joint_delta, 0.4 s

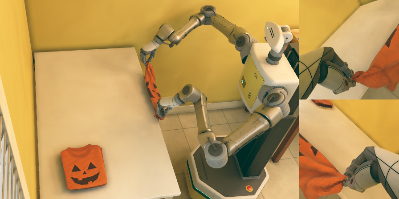R joints 32 79 -38 119 61 -52 32, 613 -377 878, 3 2 -100, 94 34 3, 0, tips 17 44 135, 23 60 136, 7 56 137, -11 51 132. L joints 59 41 -67 127 33 -88 77, 579 35 878, 3 0 -100, -96 26 -3, 0, tips 17 -44 134, 26 -55 136, 6 -46 133, -11 -52 132. Torso joints 645. Base. Camera 1007 1299 2365, -18 -67 -72, -98 14 12

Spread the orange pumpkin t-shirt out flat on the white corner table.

R538436468421493488460500t505538480i498479490m498485491r500500500 L492492494421500558461500t504464481i493523488m500506496r500499500 B500500500
